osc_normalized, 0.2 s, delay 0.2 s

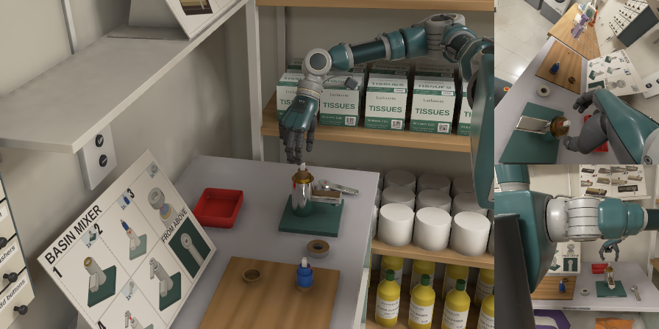R 472 -281 1069, 0 0 -100, 25 97 0, 55, tips 15 12 125, 24 81 125, 6 82 125, -10 40 66, -22 39 60. Base. Camera 209 979 1753, 27 -83 -48, -96 -28 -5

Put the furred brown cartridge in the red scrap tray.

[0.004, 0.001, -0.084, 0.000, 0.000, 0.000, 0.16, 0.001, 0.018, 0.000, 0.000, -0.026, 0.000, 0.000, -0.026, 0.000, 0.000, 0.000, 0.000, 0.000, 0.000, 0.000, 0.000, 0.000, 0.000]
